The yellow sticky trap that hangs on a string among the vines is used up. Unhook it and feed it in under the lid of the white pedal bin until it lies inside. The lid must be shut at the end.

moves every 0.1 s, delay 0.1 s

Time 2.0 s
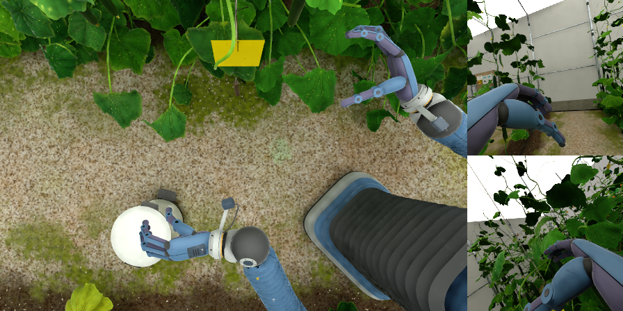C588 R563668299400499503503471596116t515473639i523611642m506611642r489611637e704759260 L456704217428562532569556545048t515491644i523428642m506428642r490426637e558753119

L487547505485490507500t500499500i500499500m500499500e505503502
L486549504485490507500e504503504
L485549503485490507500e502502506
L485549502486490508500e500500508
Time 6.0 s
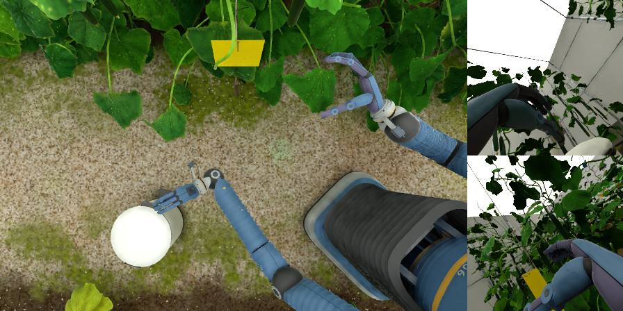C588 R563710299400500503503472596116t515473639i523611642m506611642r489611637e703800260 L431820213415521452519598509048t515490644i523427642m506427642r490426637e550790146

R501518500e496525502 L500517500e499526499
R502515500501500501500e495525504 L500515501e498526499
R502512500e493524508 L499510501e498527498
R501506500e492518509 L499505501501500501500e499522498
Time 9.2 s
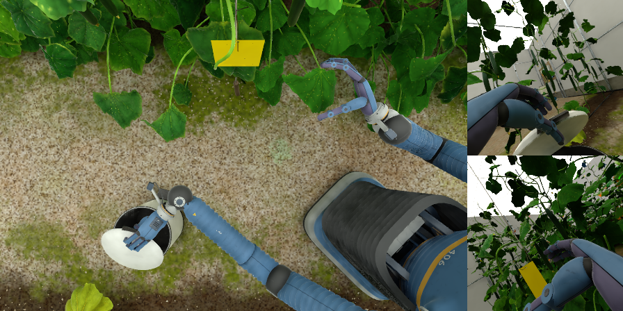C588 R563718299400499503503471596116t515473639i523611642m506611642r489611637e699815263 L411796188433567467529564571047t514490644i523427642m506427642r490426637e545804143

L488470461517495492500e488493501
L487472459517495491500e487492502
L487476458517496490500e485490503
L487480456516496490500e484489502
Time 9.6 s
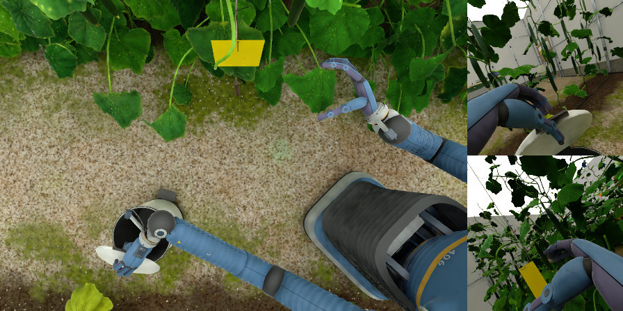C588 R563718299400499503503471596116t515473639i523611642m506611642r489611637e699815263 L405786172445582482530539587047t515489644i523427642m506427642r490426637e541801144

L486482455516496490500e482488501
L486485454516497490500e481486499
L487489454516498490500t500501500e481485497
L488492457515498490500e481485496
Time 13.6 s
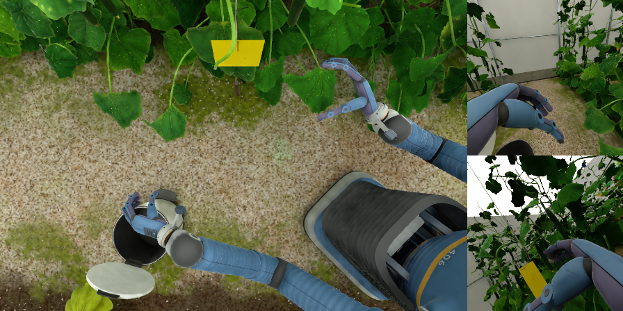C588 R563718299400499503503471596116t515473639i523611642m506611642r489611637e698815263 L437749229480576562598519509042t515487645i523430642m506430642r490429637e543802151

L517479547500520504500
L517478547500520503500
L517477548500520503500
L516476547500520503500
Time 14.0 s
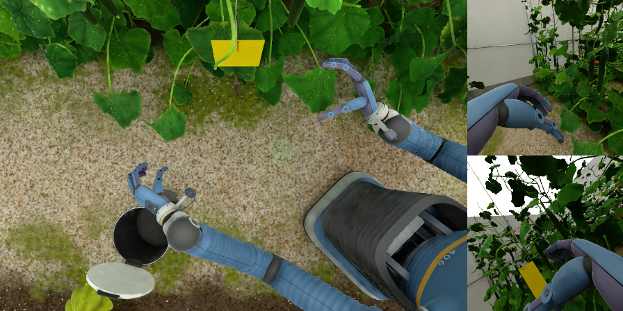C588 R563718299400499503503471596116t515473639i523611642m506611642r489611637e698816263 L445741250495576565595523480042t515487645i523430642m506430642r490429637e537797156

L516476547500520503500
L516474547499520502500
L516474548499519502500
L516472548499519502500
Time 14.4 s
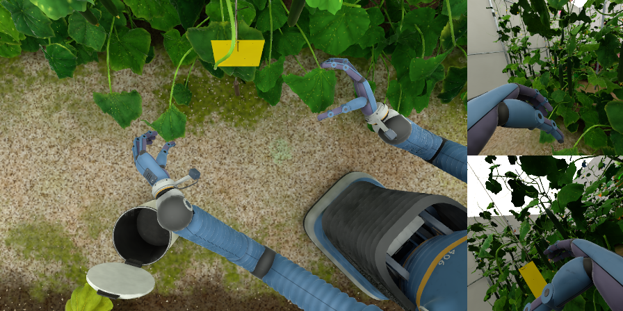C588 R563718299400499503503471596116t515473639i523611642m506611642r489611637e698816263 L453732270511577563585526454042t515487645i523430642m506430642r490429637e528788165

L516473547499520501500
L515472547498520501500
L515471547498520501500
L515470547498519500500e488460541
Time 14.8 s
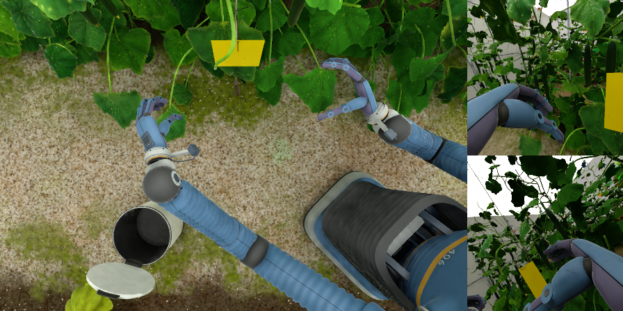C588 R563718299400499503503471596116t515473639i523611642m506611642r489611637e698816263 L460722290527579556567526431042t515487645i523430642m506430642r490429637e520775178

L516470547498519500500e489457540
L516470548498520500500e482450530
L515469547498520499500e481445527
L514469546498519499500e483439526
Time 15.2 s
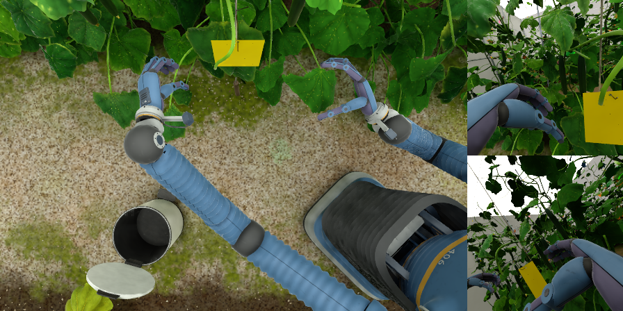C588 R564718299400499503503471596116t515473639i523611642m506611642r489611637e698816263 L468710309542580543544523413042t515487645i523430642m506430642r490429637e514756193

L515469546498518498500e491437533
L516470544497518498500
L519479542497517498500
L522497530498512499500
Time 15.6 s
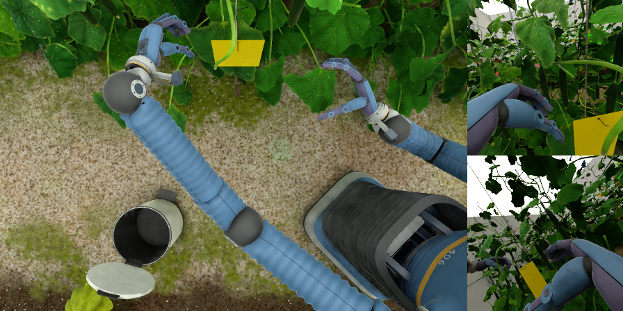C588 R564718299400499503503471596116t515473639i523611642m506611642r489611637e699815263 L475699328554580526519518403042t515487645i523430642m506430642r490429637e510730206

L524514514500506500500
L519521503
R500498499 L513515500
L507506499
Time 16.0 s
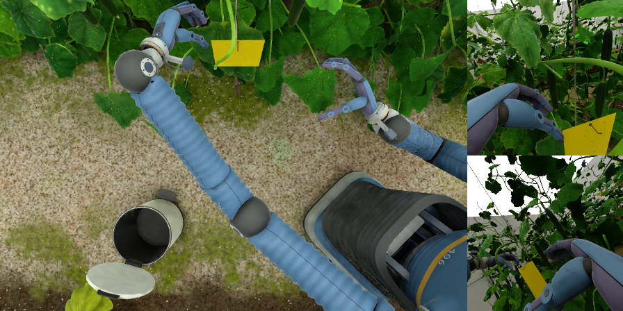C588 R564718299400499503503471596116t515473639i523611642m506611642r489611637e699815263 L484705333556580520511517402042t515487645i523430642m506430642r490429637e514727213

hold
hold
hold
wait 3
L500498496
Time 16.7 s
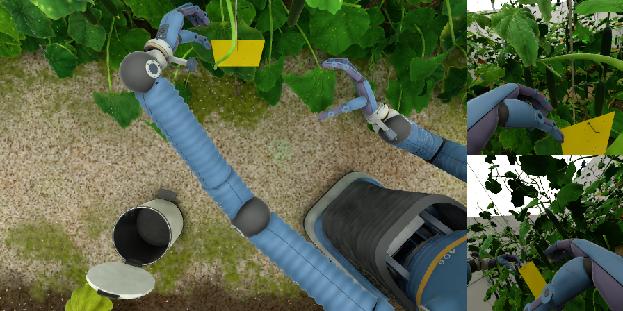C588 R564718299400499503503471596116t515473639i523611642m506611642r489611637e699815263 L485706334556580521511517402042t515487645i523430642m506430642r490429637e515730213

hold
hold
R501498500
hold
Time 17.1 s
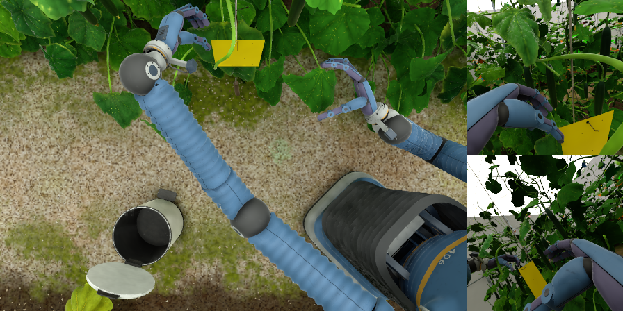C588 R564718299400499503503471596116t515473639i523611642m506611642r489611637e699815263 L485706333556580521511517402042t515487645i523430642m506430642r490429637e515730212

L501499499i500502500m500502500r500502500
L506504498499500500500t500497500i500505500m500505500r500505500
L510510498i500505500m500505500r500505500
L513514498t500497500i500505500m500505500r500505500
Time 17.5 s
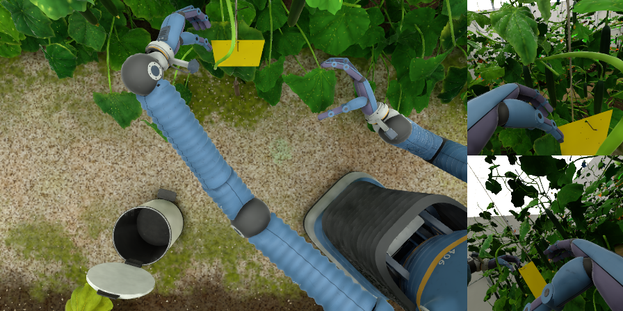C588 R564718299400499503503471596116t515473639i523611642m506611642r489611637e699815263 L487708332556580520511516402036t515485645i523434642m506434642r490433637e516733212

L513514498t500496500i500505500m500505500r500505500
L512512498i500505500m500505500r500505500
L510511499t500496500i500505500m500505500r500505500
L509509499t499496500i500505500m500505500r500505500e501509496
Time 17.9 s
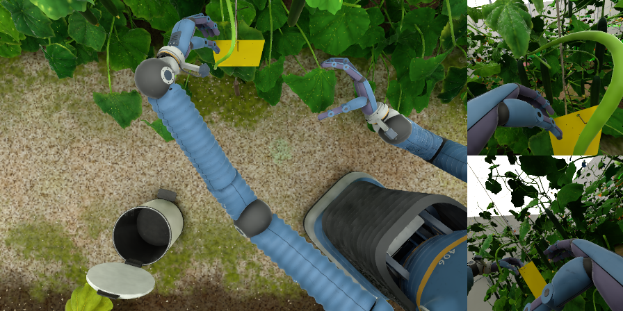C588 R564718299400499503503471596116t515473639i523611642m506611642r489611637e699815263 L491714332556580520511517402026t515481645i523440642m506440642r490439637e517739211

L507508499t499496500i500506500m500505500r500505500e498506494
L504504499t500496500i500506500m500505500r500505500e498503496
Lt500496500i500506500m500505500r500505500
Lt500496500i500506500m500505500r500505500
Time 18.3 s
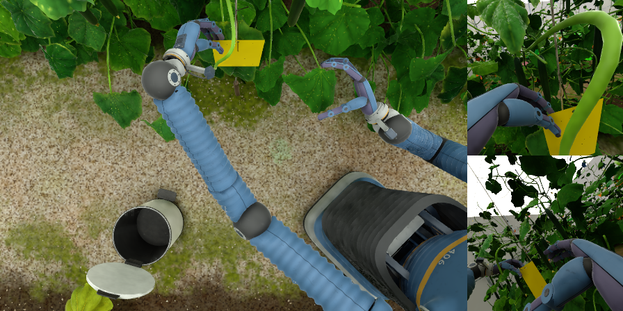C588 R564718299400499503503471596116t515473639i523611642m506611642r489611637e699815263 L493717332556580520511516402015t515477645i523447643m506446642r490445637e517742208

Lt500496500i500506500m500506500r500505500
Li500505500m500506500r500505500
Lt500497499r500505500
Lt500497499
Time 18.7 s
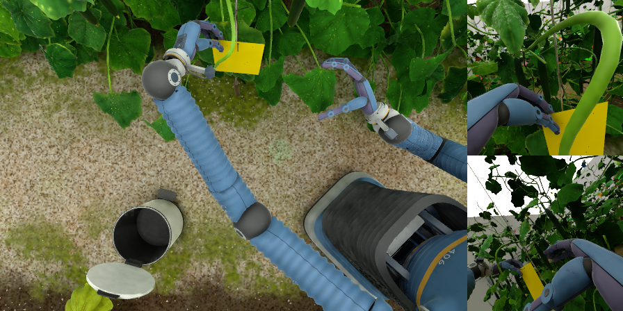C588 R564718299400499503503471596116t515473639i523611642m506611642r489611637e699815263 L493717332556580520511516402003t515472645i523454643m506454643r490452638e517742208

Lt500496499
Lt500497500i499504498m500502499r500504500
Lt500492500i498508496m500504498r500505500
Lt501485499i497510495m500505497r500503498
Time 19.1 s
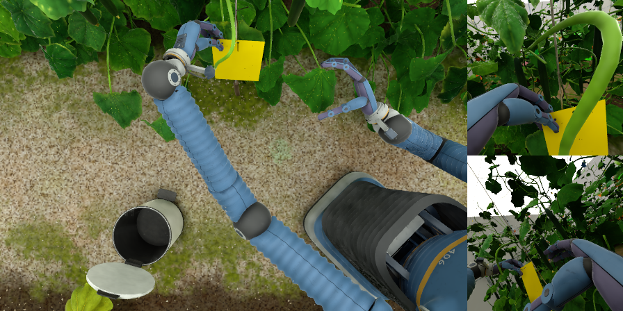C588 R564718299400499503503471596116t515473639i523611642m506611642r489611637e699815263 L493717332556580520511516402001t515470644i523455643m506455642r490455638e517742208

Lt501484499r500503498
Lt501483499i497510496m500504498
Lr500502499
L501498500
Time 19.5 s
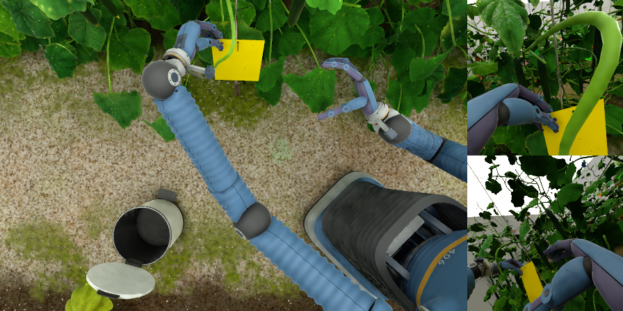C588 R564718299400499503503471596116t515473639i523611642m506611642r489611637e699815263 L493717332556580520511517402000t515469644i522455643m506456642r489456638e517742208

hold
hold
L501498498
L501498493e494500492
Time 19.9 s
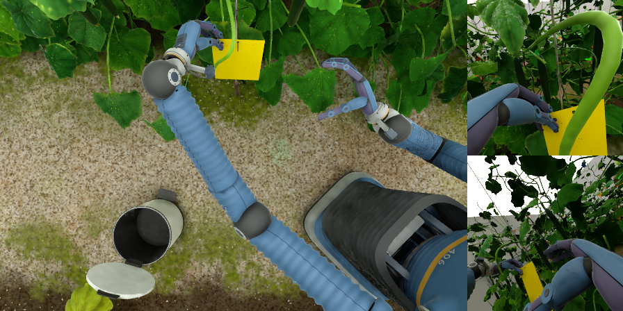C588 R564718299400499503503471596116t515473639i523611642m506611642r489611637e699815263 L493717332556580520511516402000t515469644i522456643m506456642r489456638e517742208

L500497486e487500482
L499497482e484501477
L500498483e489504482
L501499486
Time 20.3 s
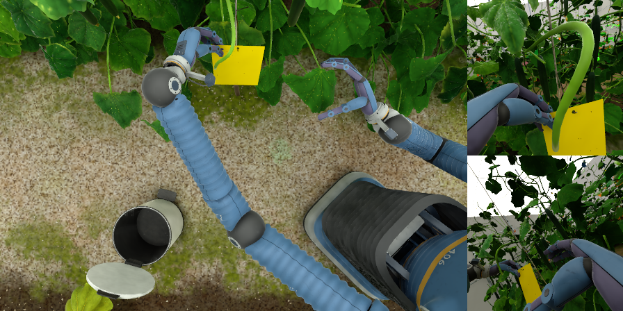C588 R564718299400499503503471596116t515473639i523611642m506611642r489611637e699815263 L493717327556580520511517402000t515469644i522455643m506456642r489456637e512742202

L501498488
L501496491t501485499i498513494
L501495494
L501493495t499486498i497513493m500502499r500501500
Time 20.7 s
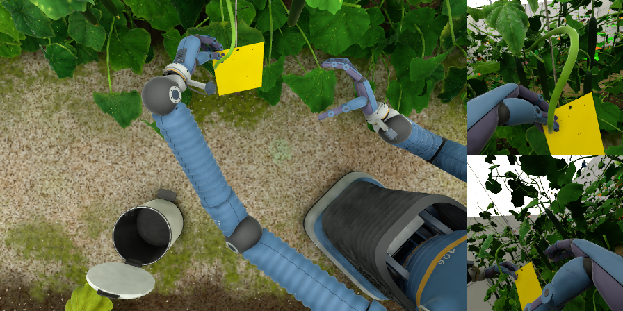C588 R564718299400499503503471596116t515473639i523611642m506611642r489611637e699816263 L493716323556580520512517402000t517468645i524453644m506457642r489458637e511744198

L501491495
L500490496
L500491496
L497493496i496512494r501503499
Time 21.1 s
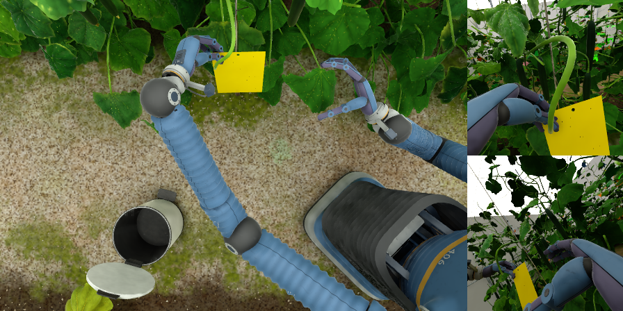C588 R564718299400499503503471596116t515473639i523611642m506611642r489611637e698816263 L493714322556580520511516402000t516468644i524455643m506456642r489457637e510744197

L493496495
L484501493
L477506490
L472511485
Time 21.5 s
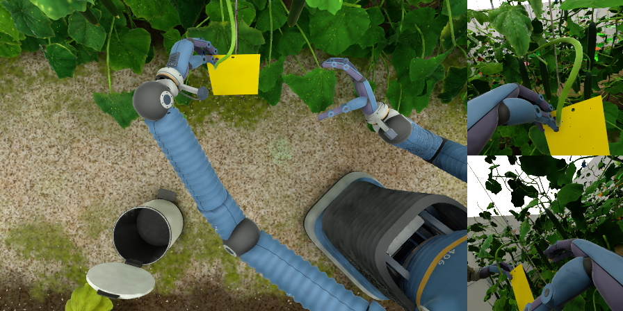C588 R564718299400499503503471596116t515473639i523611642m506611642r489611637e698816263 L488714319556580520511516402000t516468644i524455643m506456642r490457637e509742196

L473513482
L480511483
L488506488
L495502494
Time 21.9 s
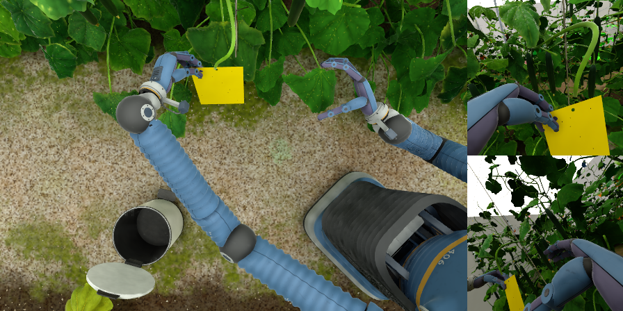C588 R564718299400499503503471596116t515473639i523611642m506611642r489611637e699816263 L478719313557580520511517402000t516468644i524455643m506456642r490457637e506743192

hold
L501498500
Lt498486499m499503499r500504498
hold
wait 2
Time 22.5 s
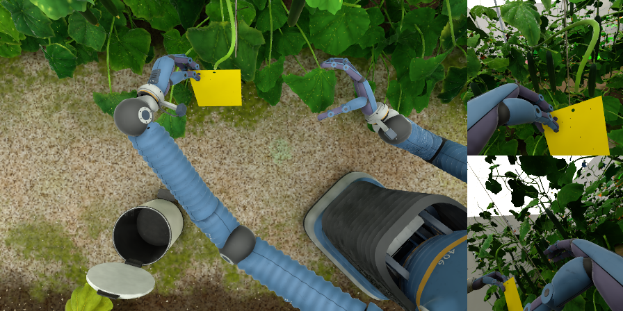C588 R563718299400499503503471596116t515473639i523611642m506611642r489611637e698816263 L477720312556580520511517402000t515469644i524455643m506456642r489458637e506744191

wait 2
L499499490
L495500478
L490504463501498500500
L486508455501496501500
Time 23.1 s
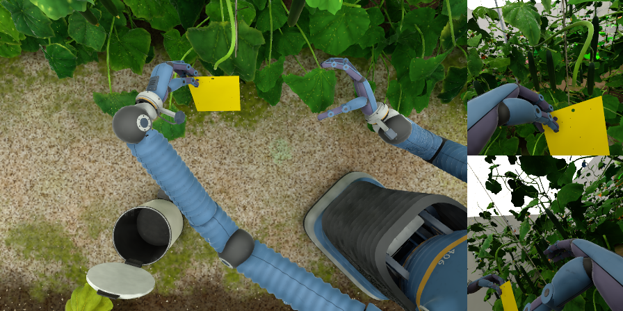C588 R564718299400499503503471596116t515473639i523611642m506611642r489611637e698816263 L475720306556580520512517402000t515469644i524455643m506456642r489458637e505745187

L482517454503492502500
R500498499 L479522457505487503500t498485499m500502500r501505497
L477527461506484503500
R501498500 L476526463506483503500
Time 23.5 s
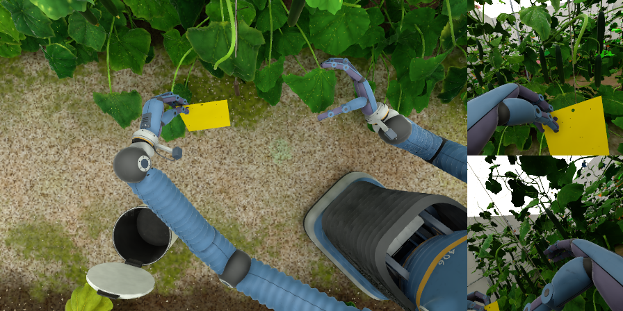C588 R563718299400499503503471596116t515473639i523611642m506611642r489611637e699816263 L467729288549581533525523406000t515469644i524455643m506457643r490458637e504757169

L476526464505482503500r500503498
L476527465505482503500
L477526466505482502500
L476525466504482502500
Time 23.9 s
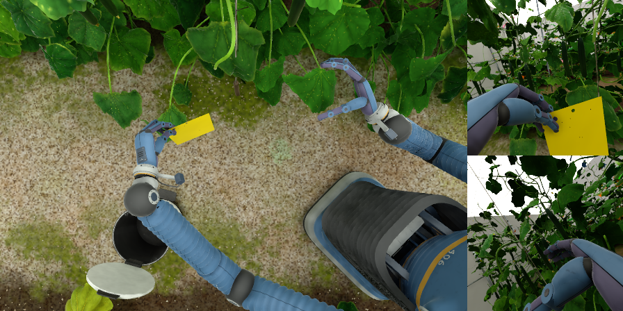C588 R564718299400499503503471596116t515473639i523611642m506611642r489611637e698815263 L455741274535579550547531418000t515469644i524455643m506457643r489458637e509771150

L476523466503482501500
L477522466503481501500
R501499500 L478522466503481500500
L478522466503481500500
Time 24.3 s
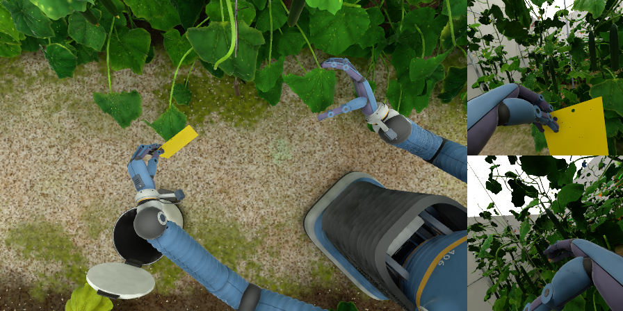C588 R563718299400499503503471596116t515473639i523611642m506611642r489611637e698815263 L444751260519576562567536435000t515469644i524455643m506457643r489458637e516781134

L478520466502481500500
L478519466502481499500
L479518465501481499500
L480518465501481498500e524519496
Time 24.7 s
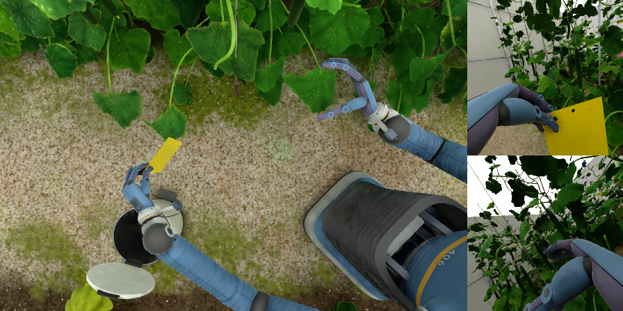C588 R563718299400499503503471596116t515473639i523611642m506611642r489611637e698816263 L432761244500574567584537460000t515469644i524455643m506457643r489458637e527791123

L481516465500481498500
L482515464500481498500
L484515462499481497500
L485514462499481497500
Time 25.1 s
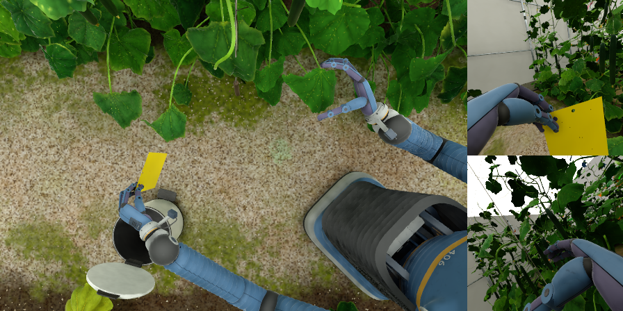C588 R563718299400499503503471596116t515473639i523611642m506611642r489611637e699815263 L424768230486574566592534482000t515469644i524455643m506457643r489458637e534797123

L486512462498481496500
L486512460498481496500
L488511458498481496500
L489510457497481495500
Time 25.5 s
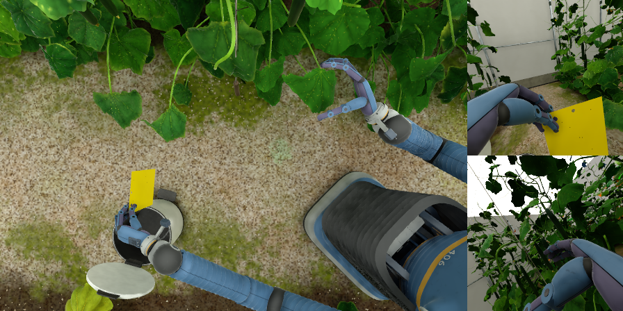C588 R563718299400499503503471596116t515473639i523611642m506611642r489611637e699815263 L416774213473576559595529507000t515469644i524455643m506457643r489458637e541802124

L491509456496481494500
L493508455496482494500
L494507453495482494500m500502498r501504497
L495507453495482493500
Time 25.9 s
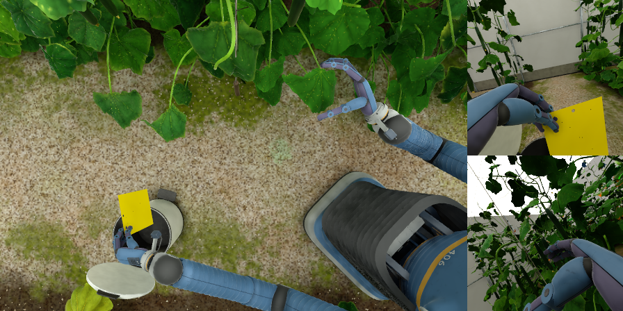C588 R563718299400499503503471596116t515473639i523611642m506611642r489611637e699815263 L412779193465581547592522531000t515469644i524455643m506457643r489458637e546805125

L497506455495483493500
L499505458495485494500r500503498e498499495
L500502468495489495500
L500500479497493496500
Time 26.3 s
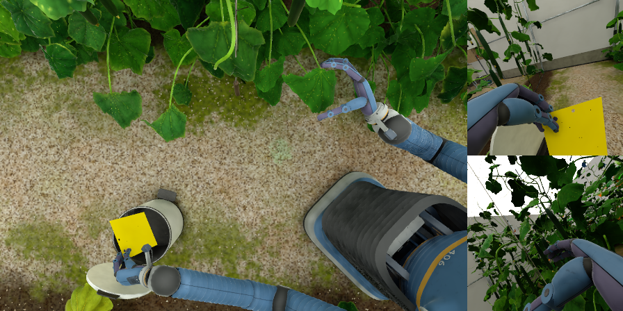C588 R563718299400499503503471596116t515473639i523611642m506611642r489611637e699815263 L410782173463587533585517550000t515469644i524455643m506456642r490457636e547805124

L500498491
L501498497
L501498500499500500500
hold
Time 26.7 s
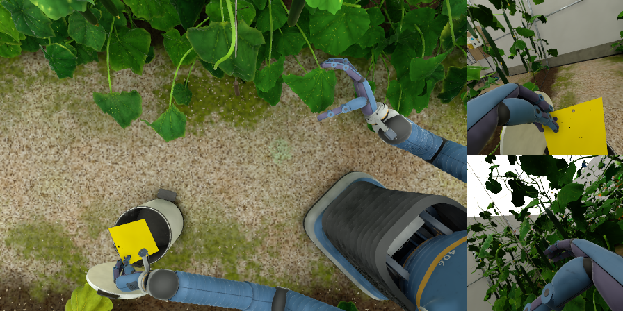C588 R563718299400499503503471596116t515473639i523611642m506611642r489611637e698816263 L410783169464588530583516553000t515469644i524455643m506456642r489457636e546805123

L501499501
L500509500499499500500
L499522500
L497537501498499499500
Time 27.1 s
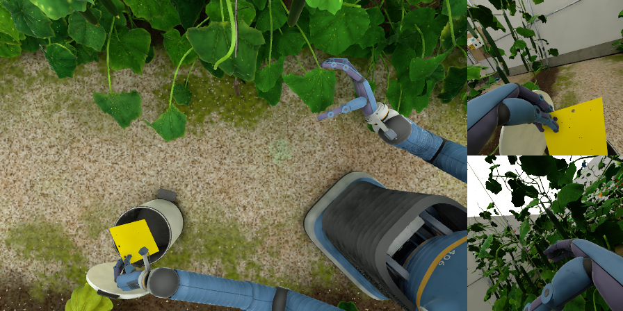C588 R563718299400499503503471596116t515473639i523611642m506611642r489611637e698816263 L410786169464589529583517554000t515469644i524455643m506456642r489457636e546805123

L496547501498498498500
L496553501497497498500e513507501
L496554500497497499500
L496554500497498499500
